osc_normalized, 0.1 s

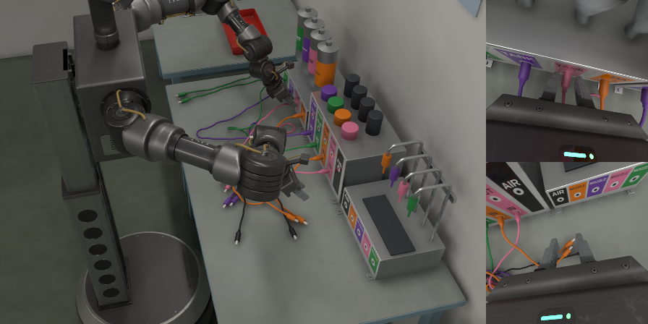R 536 -301 158, 58 -1 -82, -1 -100 0, 34. L 669 233 60, 58 0 -81, 0 -100 0, 30. Base. Camera 110 -1380 1420, 16 69 -70, 97 -23 -1

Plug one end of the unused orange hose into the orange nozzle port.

[-0.002, 0.015, -0.027, 0.005, 0.013, -0.098, 0.38, -0.052, 0.001, 0.063, 0.000, 0.000, 0.000, 0.45, 0.000, 0.000, 0.000]
